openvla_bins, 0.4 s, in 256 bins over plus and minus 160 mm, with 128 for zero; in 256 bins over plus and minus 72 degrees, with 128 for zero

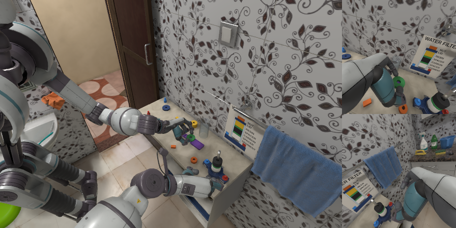R 129 232 713, 42 4 91, 86 31 -41, 29, tips 24 24 134, 24 92 136, 8 54 93. L 101 122 971, 68 69 25, -38 62 -68, 22, tips 24 -29 134, 25 -86 135, 9 -56 78. Base. Camera 1616, -3 -75 -66

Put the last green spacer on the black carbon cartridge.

128 128 128 128 128 128 61 128 128 128 128 128 128 128 128 128 174 135 68 130 150 146 15 128 128 128 128 128 128 128 128 128 128 128 128
